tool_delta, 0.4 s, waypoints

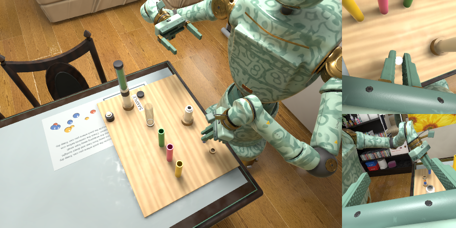R 68 540 654, 63 11 -77, -78 4 -63, 110. L 140 730 377, -48 88 3, 5 0 100, 13. Base. Camera 1568, 2 84 54, 100 -2 0

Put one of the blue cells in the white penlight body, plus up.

R500500500500500500500 L550597473504486493497 B500500500
